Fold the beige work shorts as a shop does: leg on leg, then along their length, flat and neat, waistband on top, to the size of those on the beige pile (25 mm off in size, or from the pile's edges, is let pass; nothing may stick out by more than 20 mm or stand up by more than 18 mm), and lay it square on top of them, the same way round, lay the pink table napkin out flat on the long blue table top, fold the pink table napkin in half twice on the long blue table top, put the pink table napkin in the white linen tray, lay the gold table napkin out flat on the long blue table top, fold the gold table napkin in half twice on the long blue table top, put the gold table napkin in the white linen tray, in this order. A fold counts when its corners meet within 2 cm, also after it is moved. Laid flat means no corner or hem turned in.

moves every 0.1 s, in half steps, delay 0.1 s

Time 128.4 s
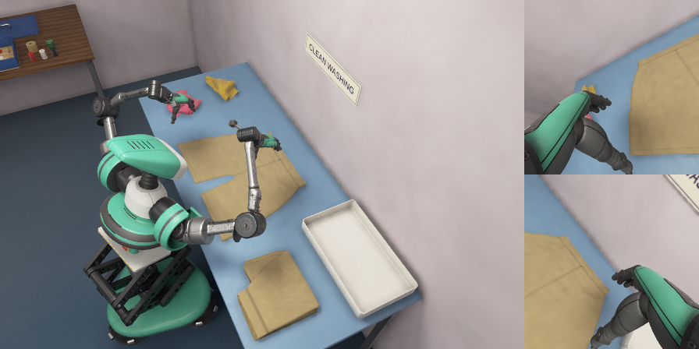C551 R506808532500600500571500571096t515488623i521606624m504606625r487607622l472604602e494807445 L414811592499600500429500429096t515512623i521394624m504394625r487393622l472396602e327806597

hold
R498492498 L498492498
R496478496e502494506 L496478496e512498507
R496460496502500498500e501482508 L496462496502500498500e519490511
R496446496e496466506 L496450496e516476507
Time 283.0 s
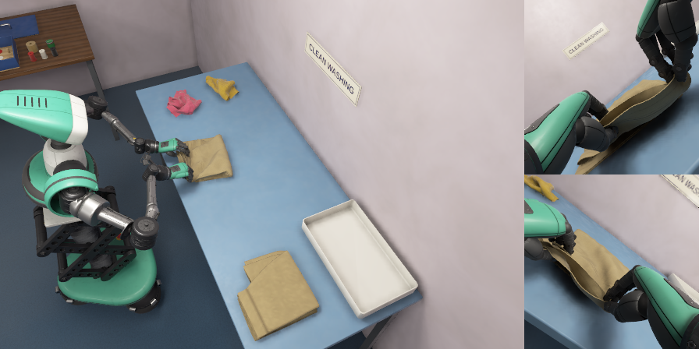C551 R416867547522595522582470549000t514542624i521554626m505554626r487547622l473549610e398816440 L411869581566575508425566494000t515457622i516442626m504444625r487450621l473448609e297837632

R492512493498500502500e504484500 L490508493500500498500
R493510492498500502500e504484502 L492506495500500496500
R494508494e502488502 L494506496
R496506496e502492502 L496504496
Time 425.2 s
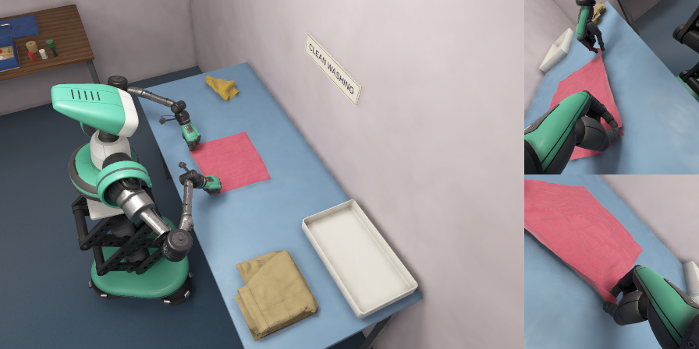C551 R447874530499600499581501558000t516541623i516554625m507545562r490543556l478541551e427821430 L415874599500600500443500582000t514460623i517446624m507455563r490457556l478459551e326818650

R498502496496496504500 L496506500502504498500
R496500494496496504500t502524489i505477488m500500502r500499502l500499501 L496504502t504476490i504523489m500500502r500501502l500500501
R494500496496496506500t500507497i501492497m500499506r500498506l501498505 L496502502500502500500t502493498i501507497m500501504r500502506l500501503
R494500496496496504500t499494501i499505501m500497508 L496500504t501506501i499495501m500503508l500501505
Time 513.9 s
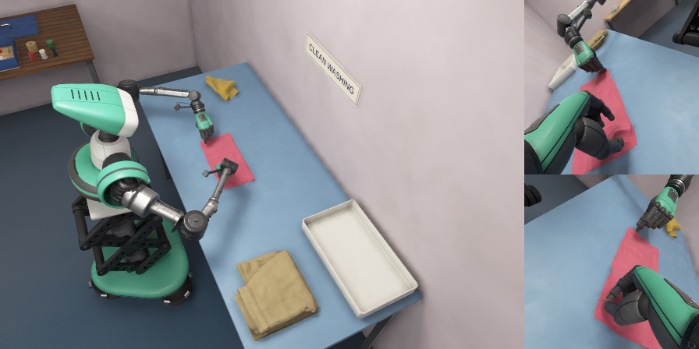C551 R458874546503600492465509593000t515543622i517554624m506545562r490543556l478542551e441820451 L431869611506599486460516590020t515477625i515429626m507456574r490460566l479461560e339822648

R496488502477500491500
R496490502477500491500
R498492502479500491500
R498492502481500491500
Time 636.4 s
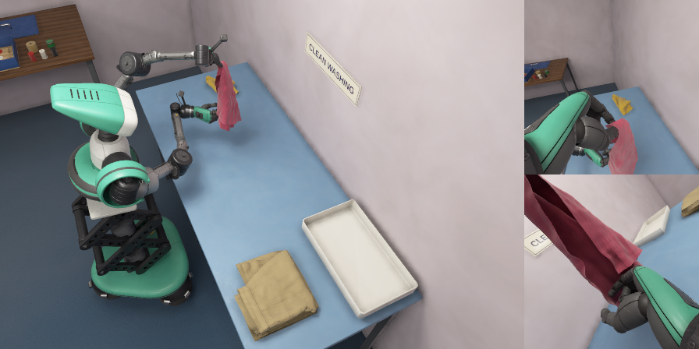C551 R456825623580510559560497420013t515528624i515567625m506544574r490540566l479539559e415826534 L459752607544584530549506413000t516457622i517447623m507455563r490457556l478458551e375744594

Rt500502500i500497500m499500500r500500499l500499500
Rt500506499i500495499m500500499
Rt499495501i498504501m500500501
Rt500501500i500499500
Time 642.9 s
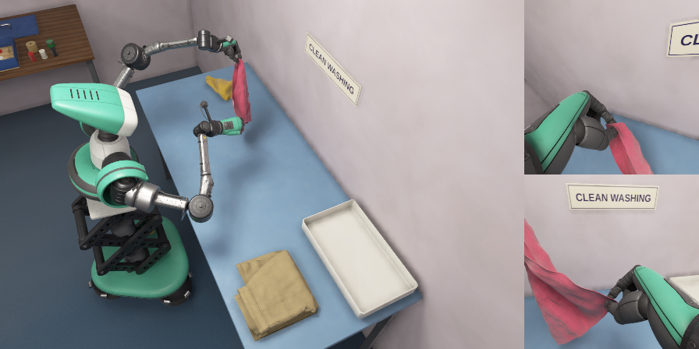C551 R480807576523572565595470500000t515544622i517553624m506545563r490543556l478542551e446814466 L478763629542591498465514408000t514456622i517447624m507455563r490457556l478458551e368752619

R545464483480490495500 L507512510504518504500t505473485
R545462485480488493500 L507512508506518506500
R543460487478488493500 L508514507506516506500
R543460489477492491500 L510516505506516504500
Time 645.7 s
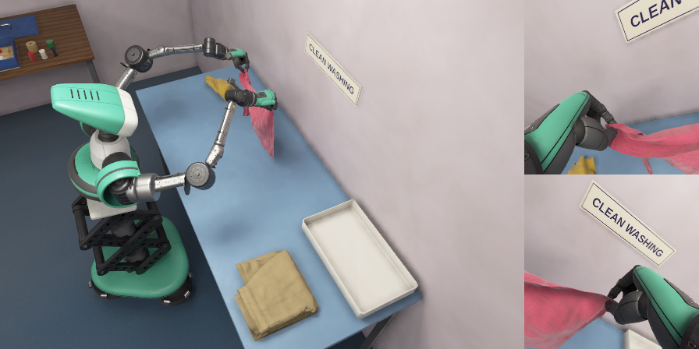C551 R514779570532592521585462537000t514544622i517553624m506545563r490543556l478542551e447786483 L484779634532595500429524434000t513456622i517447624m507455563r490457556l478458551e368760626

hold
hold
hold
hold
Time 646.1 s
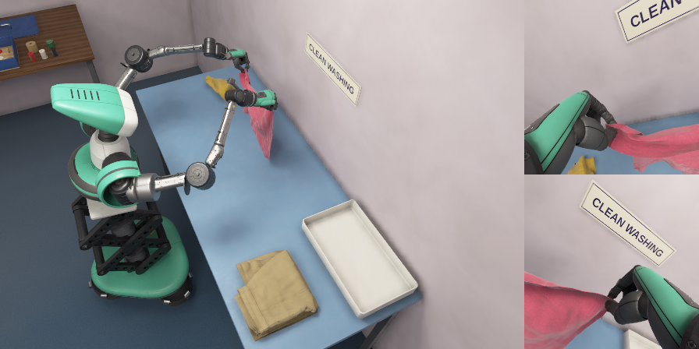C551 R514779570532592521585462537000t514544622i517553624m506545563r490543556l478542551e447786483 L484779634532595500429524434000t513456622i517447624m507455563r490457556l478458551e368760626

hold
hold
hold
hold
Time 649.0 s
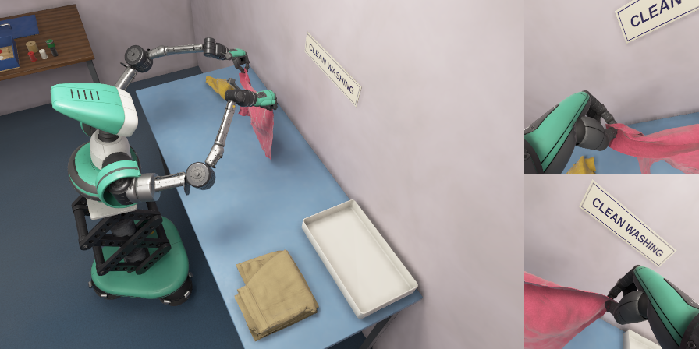C551 R514779570532592521585462537000t514544622i517553624m506545563r490543556l478542551e447786483 L484779634532595500429524434000t513456622i517447624m507455563r490457556l478458551e368760626

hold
R508500501498500500500 L506502504
R518502503 L514504507
R529506508498500500500 L527508512
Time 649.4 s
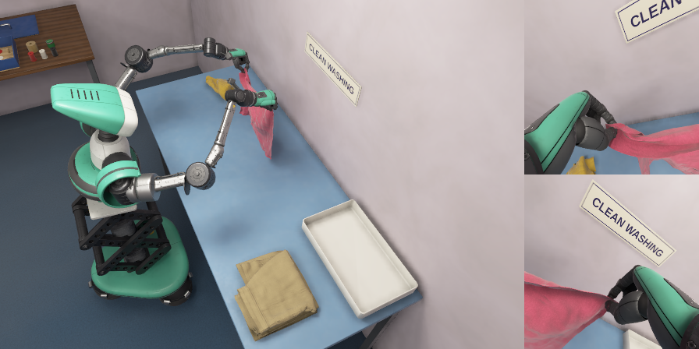C551 R514779570532592521585462537000t514544622i517553624m506545563r490543556l478542551e447786483 L485779634532595501429524434000t513456622i517447624m507455563r490457556l478458551e369761626

R539510512498500498500 L535512518
R547516511496500498500 L543516519500502500500
R549522511496500498500 L543522521
R541532509494500498500 L537534518498500502500
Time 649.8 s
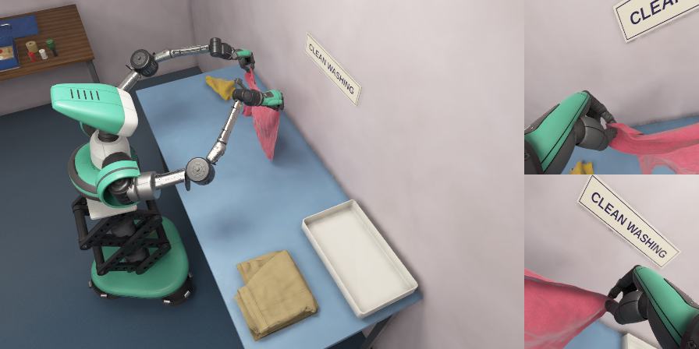C551 R522781572532593519585463538000t514544622i517553624m506545563r490543556l478542551e446785489 L492781637531595500429524434000t513456622i517447624m507455563r490457556l478458551e376764622

R526542506494498498500 L525542512496502504500
R504546498494496502500e503514486 L504546504494504506500
R483550491496494504500e510522465 L486548495493504508500
R471548486498492504500 L473546490491504509500
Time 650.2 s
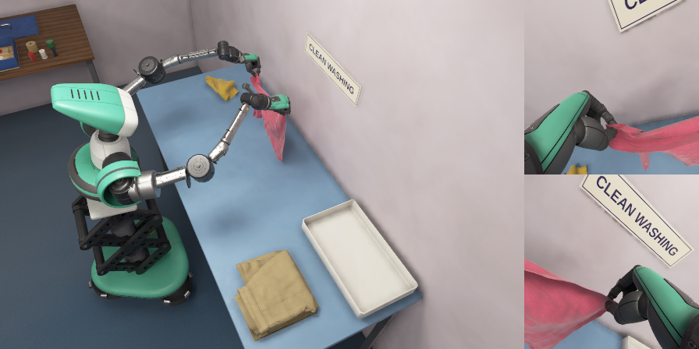C551 R528790573532594515584465541000t514544622i517553624m506545563r490543556l478542551e446787492 L497790640528596497427519435000t513456622i517447624m507455563r490457556l478458551e382770620

R469548484498492506500 L471546488491504511500
R469546484496492506500 L471544488491506511500e480504525
R469546484494492506500 L471544486491506513500e481504521
R467544484496492506500 L469542486491506513500e481506521
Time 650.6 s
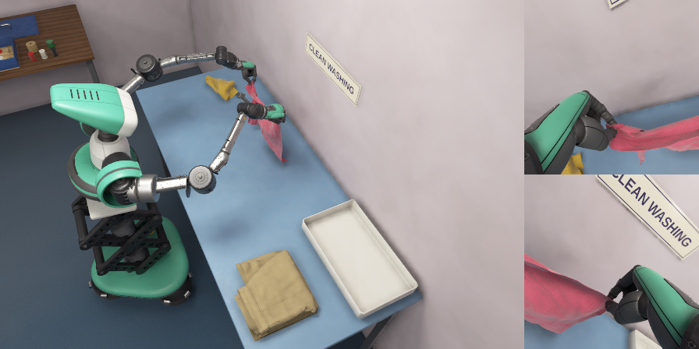C551 R521800570528595515583468546000t514544622i517553624m506545563r490543556l478542551e448793483 L491800637521597490424510436000t512456622i517447624m507455563r490457556l478458551e378771626

R463542484496492506500 L467540484491506513500
R461542482496494506500 L465540484493504510500
R461540481496494506500 L463538484493504508500
R463540480496494506500 L463538484493504508500
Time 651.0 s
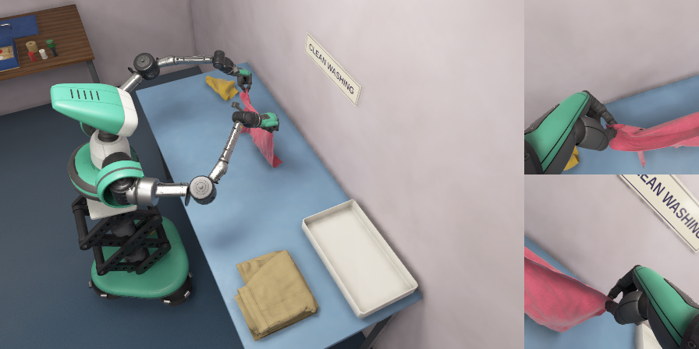C551 R514810567524596514581473551000t514544622i517553624m506545563r490543556l478542551e449799475 L484809634512598483421500439000t512455622i517447624m507455563r490457556l478458551e374773630

R463540482496494506500 L463538484493504510500
R461540482496494506500 L465540484493504510500
R461540481498494506500 L465540482493504508500
R461540481498494504500 L465538482493504508500t507474486e479504515
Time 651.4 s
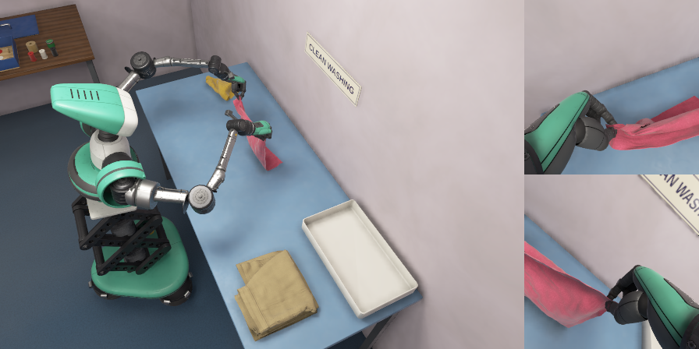C551 R506818563519597512580477555000t514544622i517553624m506545563r490543556l478542551e448803467 L476817630505597478420491441000t512455621i517447624m507455563r490457556l478458551e368775635

R463540480496494504500 L463538484493506510500
R463540482496494506500 L463538484493506510500
R463540482496494506500e492508470 L465542484493504510500
R461542484496492504500e490506471 L465540484493504510500
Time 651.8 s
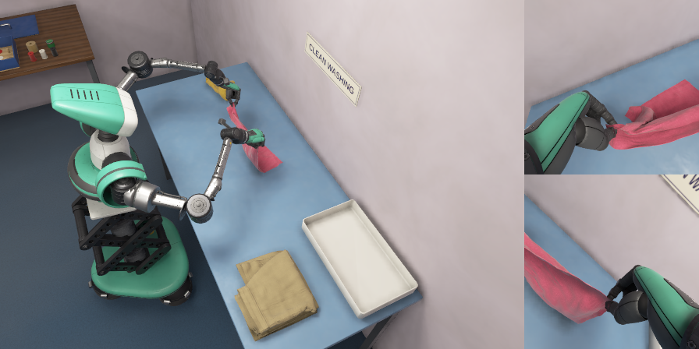C551 R498827559516598512579480559000t514544622i517553624m506545563r490543556l478542551e446807460 L468826626498596473418483445000t512455621i517447624m507455563r490457556l478458551e364777639

R463540482496492504500 L465540484493504510500
R463542480496494504500 L465540484493504508500
R463544482496494506500 L465544482493504510500
R463542484496494506500 L467542484493504510500
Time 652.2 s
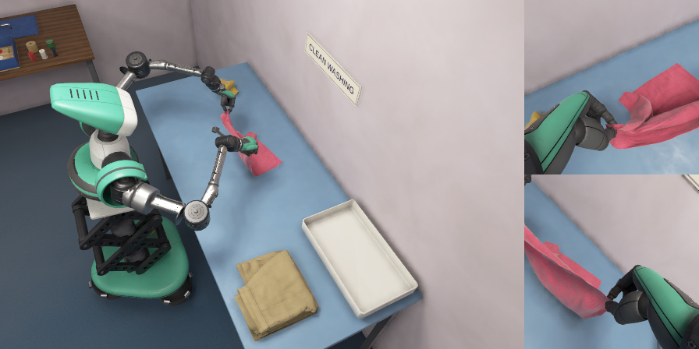C551 R489836555513599510576484563000t514544622i517553624m506545563r490543556l478542551e444809454 L461835623491594468418475448000t512455621i517447624m507455563r490457556l478458551e360779642

R463540482496494504500 L467540484493506510500
R461540482494494504500 L465540484493506510500
R461538482494492504500 L463538482493504510500
R461538481496492506500 L463538484493504510500e490508507
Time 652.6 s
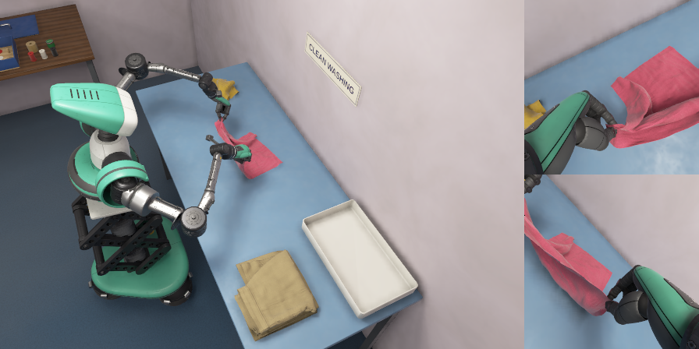C551 R481845551509599507574488567000t514544622i517553624m506545563r490543556l478542551e441812449 L453843619483592464419466453000t512455621i517447624m507455563r490457556l478458551e358783644

R461538481496492506500 L461538482493504512500
R459536481496494504500 L461534481493506510500
R457534481496494502500 L459534481495504508500
R455534479496496504500 L459534483495504508500
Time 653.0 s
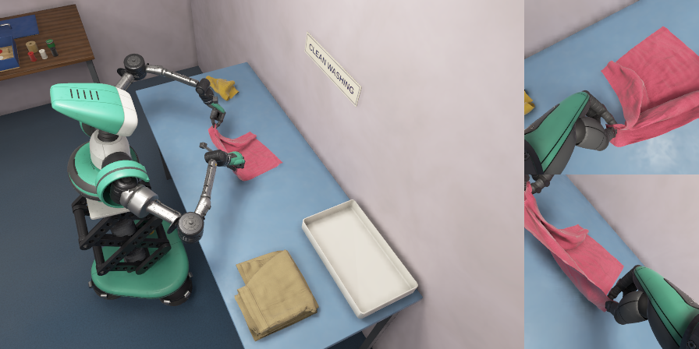C551 R473853547505600505570493571000t514544622i517553624m506545563r490543556l478542551e439814444 L445851615474588460420457457000t512455621i517447624m507455563r490457556l478458551e355785646

R455532479496496504500 L457532481495504508500
R455530479496494504500e486496477 L457532479495504508500
R455530479496494504500 L457532479495504508500
R455528479496494504500 L457530481495504508500
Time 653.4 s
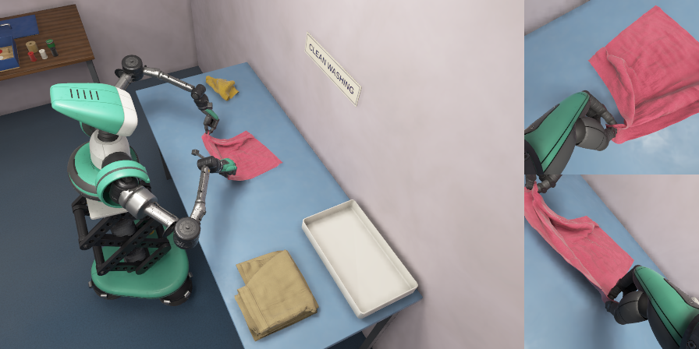C551 R463860543503600503568496573000t514544622i517553624m506545563r490543556l478542551e435814439 L435858611468585458422451461000t512455621i517447624m507455563r490457556l478458551e351788648

R452530477496494504500 L457526481495504510500e486506505
R452526477496496502500 L455520479495504508500e482502505
R452526477496496502500 L454516477494502506500e478500505
R457522479 L457510479e470506508
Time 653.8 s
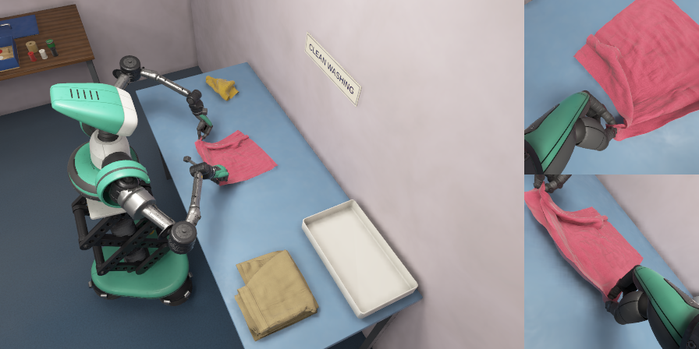C551 R453866538500600500565499576000t514544622i517553624m506545563r490543556l478542551e432815434 L426864607462581455424445465000t512455621i517447624m507455563r490457556l478458551e347790649

R461518482 L463506482e474502506
R471512486 L469506488e476504506
R479506491 L479502491
R490504495 L488502495
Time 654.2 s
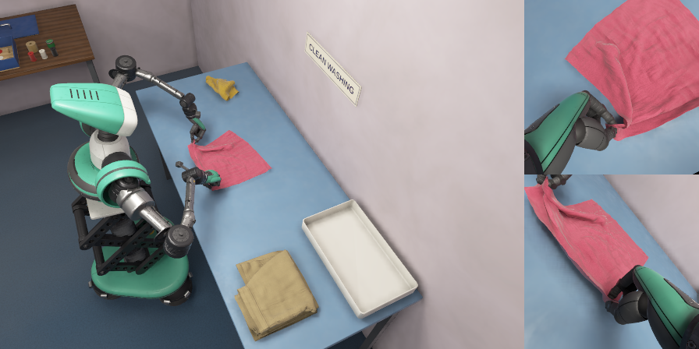C551 R445870535500600500564500577000t514544622i517553624m506545563r490543556l478542551e429815431 L418865603461580454425444466000t512455621i517447624m507455563r490457556l478458551e342790650

hold
R500500500
hold
hold
hold
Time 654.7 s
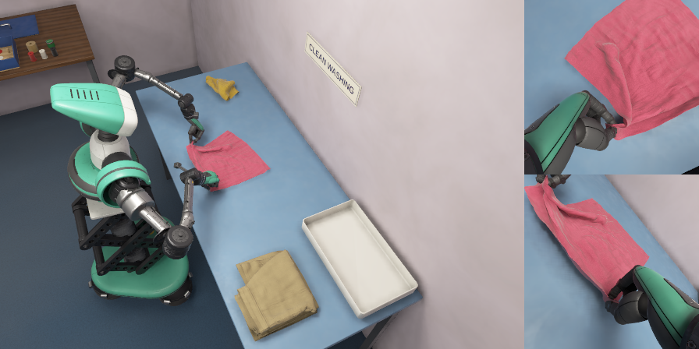C551 R443870534500600499564501577000t514544622i517553624m506545563r490543556l478542551e429815430 L416866603461580454425444466000t512455621i517447624m507455563r490457556l478458551e341791650

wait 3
L498500498500496500500
R500500498 L496500498502492500500
R500502498 L492500499502486500500
R498502496 L490500499500480498500
R498502496 L488500497500476498500
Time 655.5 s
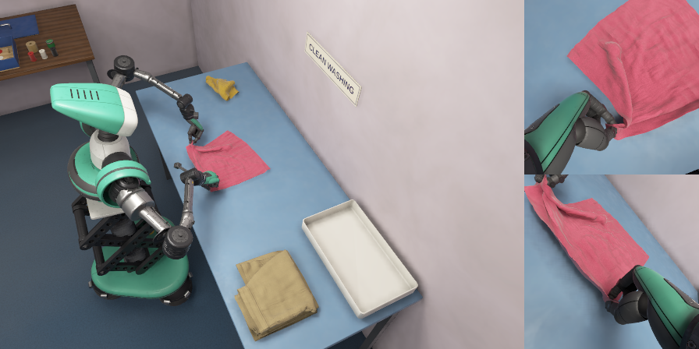C551 R444871534500600499564501577000t514544622i517553624m506545563r490543556l478542551e429815430 L416866602463580453427444461000t512455621i517447624m507455563r490457556l478458551e340791651

R498502496 L488502497502474500500
R500504496502500500500 L488502495502474500500
R500504496 L488502495502472500500
R500504496 L486502497500472498500
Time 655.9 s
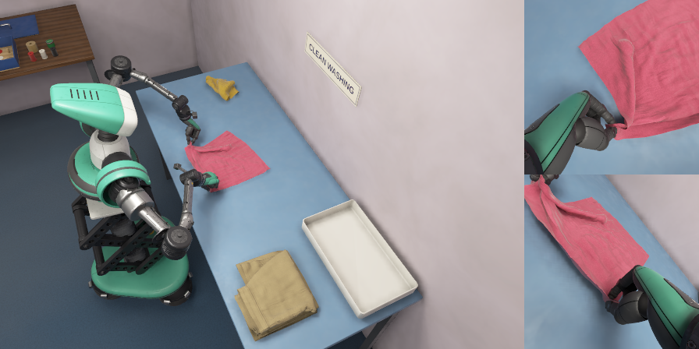C551 R443871533500600500564500576000t514544622i517553624m506545563r490543556l478542551e428815429 L414866601473581448435445448000t512455621i517447624m507455563r490457556l478458551e336792651

R500502496 L486504497500472498500
R500502496 L486504495502472500500
R498502496500498500500 L486506493504472502500e494498500
R500504494500496500500 L488506493504474502500e498494500
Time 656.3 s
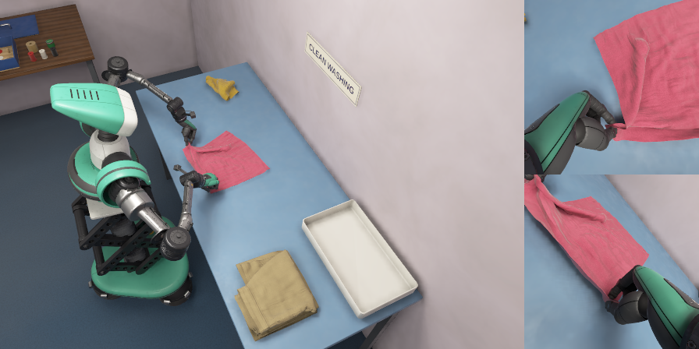C551 R443872532500600500564500576000t514544622i517553624m506545563r490543556l478542551e427814428 L411867600485581444446446435000t513455622i517447624m507455563r490457556l478458551e332793651

R500504494500496500500 L488506493502474502500
R500504496500496500500 L487508491502472502500
R498502496500496500500 L487508491502472502500
R500504496500496500500 L489508491502476502500
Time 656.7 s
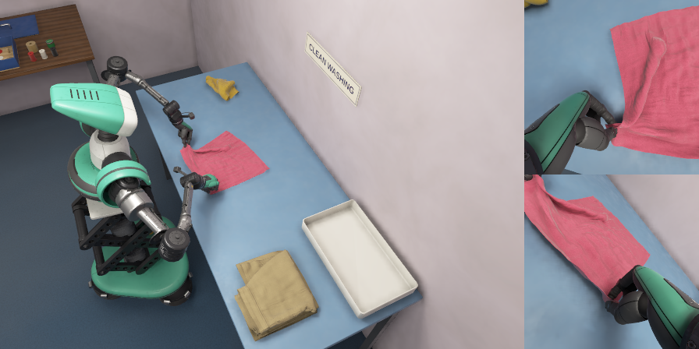C551 R443873531500600500562500578000t514544622i517553624m506545563r490543556l478542551e426814427 L409869599496583444461447425000t513455622i517447624m507455563r490457556l478458551e331792651

R500504496 L489506491502480502500
R500502496500498500500 L493504492502484500500
L496504496502488500500
L498502498
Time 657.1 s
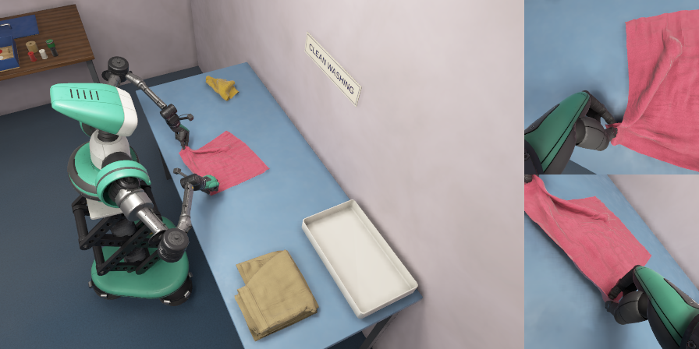C551 R443874531500600500561500579000t514544622i517553624m506545563r490543556l478542551e425813426 L407870597503583445473448419000t513456622i517447624m507455563r490457556l478458551e332793651

hold
hold
R498502500496498502500 L498500500
R498504498492498507500t505523489i505476487m500500501r500500501l500500501 L494500502t505478490i504523488m500500501r500501501l500501501
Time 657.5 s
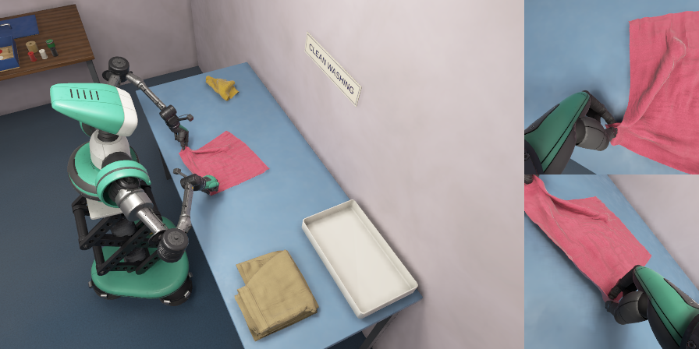C551 R443874530500600500561500580000t514544622i517553624m506545563r490543556l478542551e425813426 L407871597505584446476448418000t513456622i517447624m507455563r490457556l478458551e333793651

R495502492487500509500t503506497i501492496m500498504r500499504l501499504 L489500509t503495498i501507496m500500502r500500503
R493500486483500511500t502495501i500502500m500497508r500498508l501498507 L483498513t502507502i499497501m500501506r500502508l501503505
R491498481479500515500t502485502i498511501m500499506r500499505l500499504 L477494522500502500500t502516502i498488501m500501510r500501505l501502505
R492492476479502515500t503488503i499507502m500500504 L478488527500506500500t503512503i499492502
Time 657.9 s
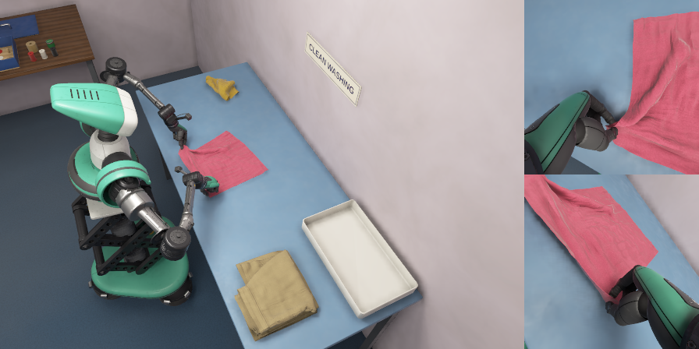C551 R442874528493599490560512579000t513541622i517555624m507542568r490541562l479540556e427814428 L404871599505584445475448418000t513459623i516445624m507456567r490458561l478460554e329794652

R501476478485504511500t501487502i498511501m500500502r500500502l500500502 L486476531500514500500t501512501i499489501r500500502
R507460484489506509500t500496500i499503500m500500502l500500502 L494462528500520500500t500503500i499497500m500500502l500500502
R513452485492506507500t500494500i500507500m500500502 L500458528500520500500t500506500i500494500r500500502
R513454487496506504500t500494500i500507500m500500502r500500502l500500501 L504460526502518500500t500506500i500494500r500500502
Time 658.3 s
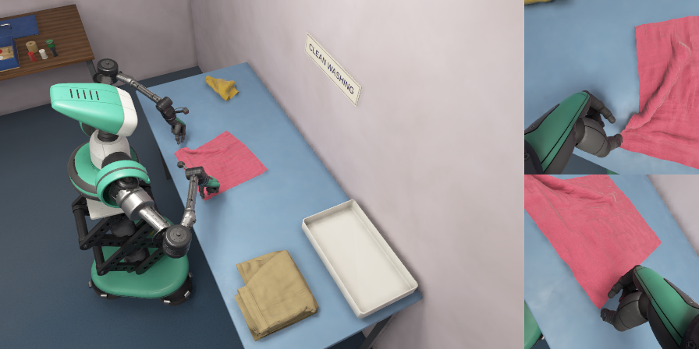C551 R442868523484597480561525575011t515529624i515565626m507543572r490541564l478540558e429812429 L402865605499584445467448421011t515472624i515435625m507456574r490459564l478461557e319796651

R513462491502510500500t500494500i500506500m500501502 L505466520510520495500r500501501l501500502
R514472493508512497500r500499501l501499501 L507474516515520491500r500501501
R518476497512512495500r500499501 L511478513519520489500r500501501
R522476499512512495500 L513478515519520487500
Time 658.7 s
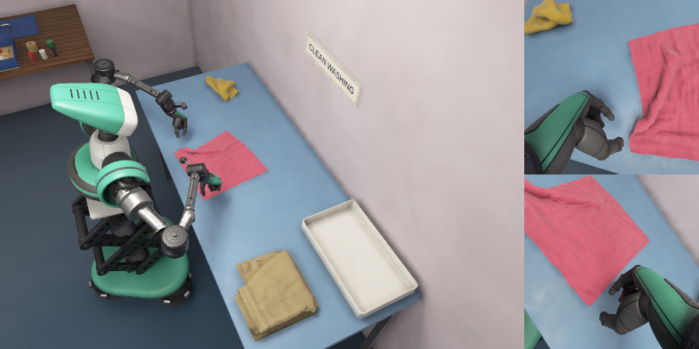C551 R445861522483597484566523571020t515523624i515571626m507543574r490540566l479539559e428809427 L403859610496588452454456423020t515477624i515429626m507456574r490459566l479461559e316796651

R530474502512514495500 L517476519519522487500
R536474504512514495500 L521476521519522487500
R538472506512512495500 L525476522519520487500
R543470507512512495500 L526476524519520487500
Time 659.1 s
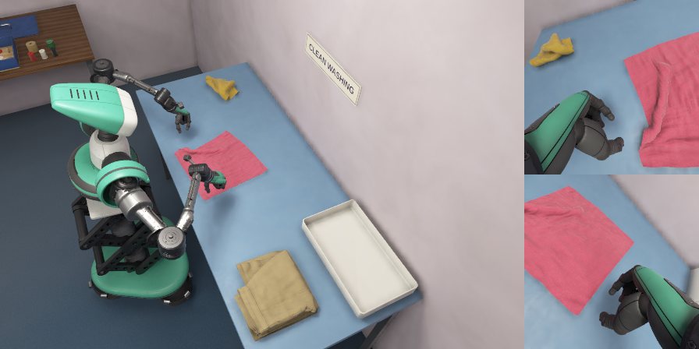C551 R451856523486599494573515566020t515522624i515571626m507544574r490540566l479539560e426807425 L407854614498594465438472427020t515478624i515429626m507456574r490460566l479461560e315795650

R545472507512512495500 L526476524517518489500
R545472507512512495500 L528476524517518489500
R545472507510512495500 L528476524517518489500
R543472509510510495500 L527476522515516489500
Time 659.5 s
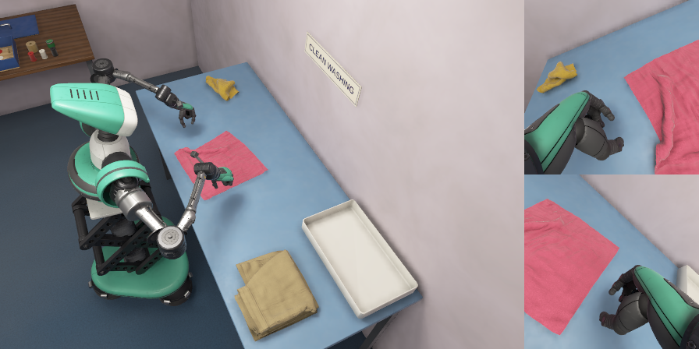C551 R460851524488599502578508561020t515522624i515572626m507544574r490540566l479539560e426806425 L412850619502597476428485432020t515478624i515429626m507456574r490460566l479461560e315795650

R539476510510508495500 L525478520513514489500
R534480506508508495500e507492508 L521482519511514491500
R526484504506508498500 L515486515510510493500
R518486503 L511490511506506496500
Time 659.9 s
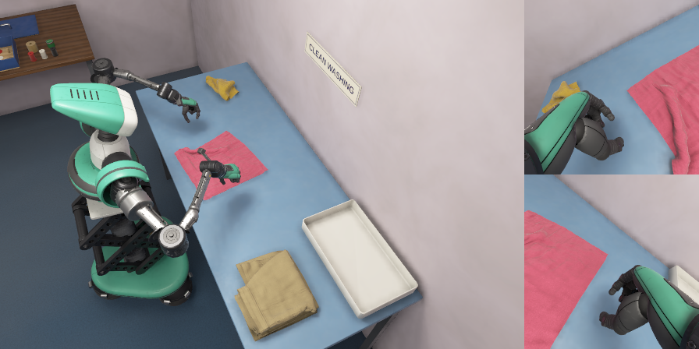C551 R469845526492599510583501556020t515522624i515572626m507544574r490540566l479539560e427806426 L418845624507599486419497441020t515478624i515429626m507456574r490460566l479461560e316795650

R508494501502502500500 L506494506504504498500
hold
hold
hold
L506504500
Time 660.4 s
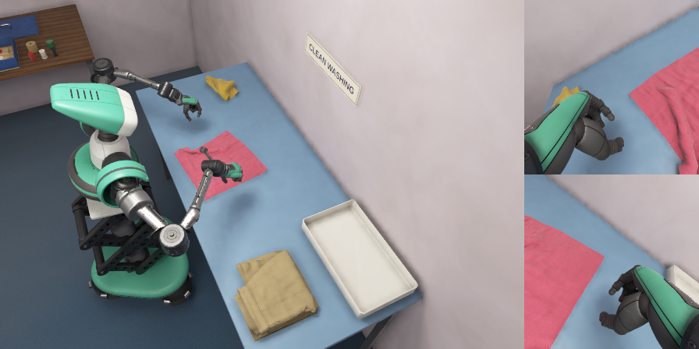C551 R471844527492599511584501554020t515522624i515572626m507544574r490540566l479539560e428805427 L419844626508599489418500443020t515478624i515429626m507456574r490460566l479461560e316794650

L516510499500498500500
L528516498502498502500e536482506
L538520500e548478505
L546524499504498502500e558478504
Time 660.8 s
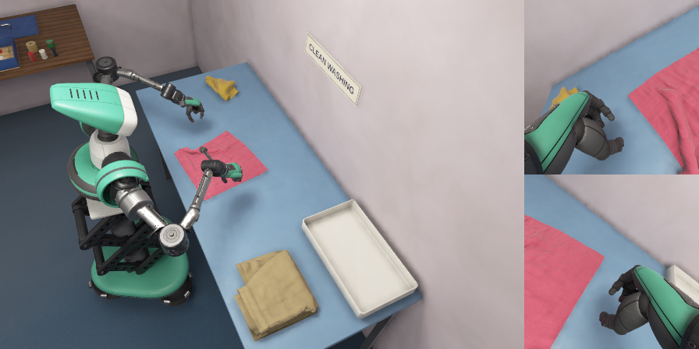C551 R471844527492599511584501554020t515522624i515572626m507544574r490540566l479539560e428805427 L423846625507599490418500442020t515478624i515429626m507456574r490460566l479461560e320793651

R500500500 L550530499504498504500e566482500
L552532499506498504500e570482497
L554532501506498502500
L552532499506498502500
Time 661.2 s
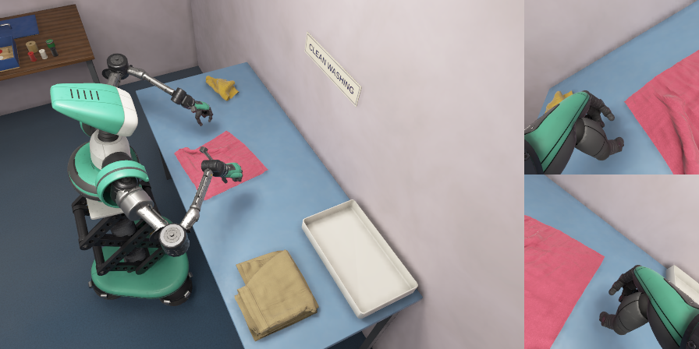C551 R471844527492599511584501554020t515522624i515572626m507544574r490540566l479539560e428806427 L434853625505600493419500441020t515478624i515429626m507456574r490460566l479461560e333788651

L552532499504496504500
L550534497506496504500
L548538497506496504500
L540544495506498504500
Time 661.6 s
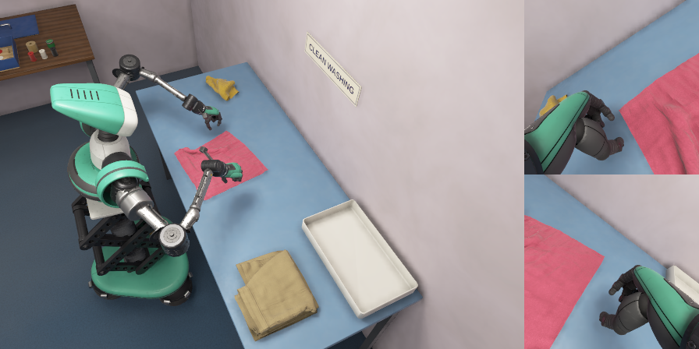C551 R471844527492599511584501554020t515522624i515572626m507544574r490540566l479539560e428806427 L445860625502600497421500439020t515478624i515429626m507456574r490460566l479461560e348788648

L532550492
L524548492504500500500e541516485
L518542495e531512488
L512532497e523512490
